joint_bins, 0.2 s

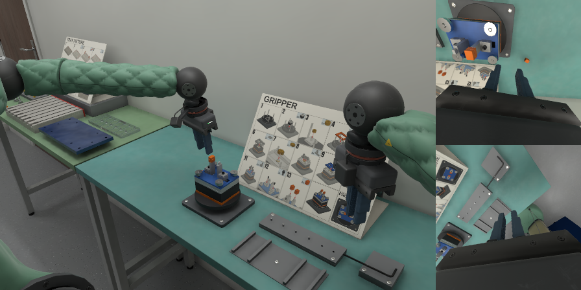R joints 66 68 -51 130 -86 108 106, 571 -351 1063, 0 0 -100, -74 -68 0, 14. L joints 99 39 -99 105 89 -79 43, 789 106 1002, 14 -5 -99, 40 92 1, 32. Torso joints 637. Camera 6 -389 1487, 77 44 -46, 47 -88 -5

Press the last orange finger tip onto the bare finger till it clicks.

128 128 128 128 128 128 128 32 120 127 126 109 133 124 96 74 128
